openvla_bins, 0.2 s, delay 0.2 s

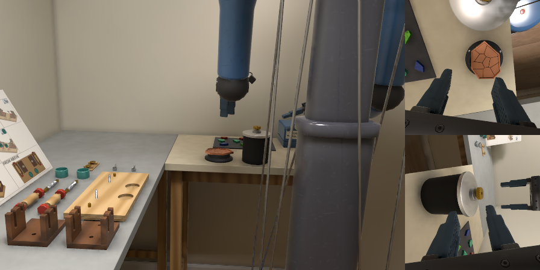R 318 -48 1378, -95 31 5, -31 -92 -22, 40. L 96 -86 1417, -3 97 23, -44 19 -88, 60. Base. Camera 409, 3 -97 -22

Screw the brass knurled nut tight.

done
